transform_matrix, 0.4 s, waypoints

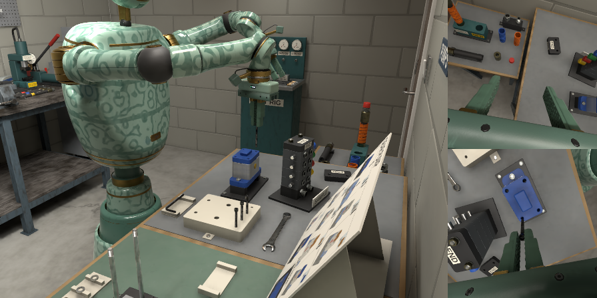R 555 -44 206, 0 0 -100, -97 26 0, 9. L 518 259 296, 57 -1 -82, 0 -100 1, 67. Base. Camera 908 -999 506, -41 84 -35, 90 43 0
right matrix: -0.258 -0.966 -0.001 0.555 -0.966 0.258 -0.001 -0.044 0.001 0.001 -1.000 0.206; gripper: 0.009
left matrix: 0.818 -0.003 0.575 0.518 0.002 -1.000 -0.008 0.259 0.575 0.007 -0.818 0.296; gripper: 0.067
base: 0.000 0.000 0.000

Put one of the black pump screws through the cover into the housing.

right matrix: -0.258 -0.966 -0.003 0.555 -0.966 0.259 -0.019 -0.043 0.019 -0.002 -1.000 0.180; gripper: 0.000
base: 0.000 0.000 0.001
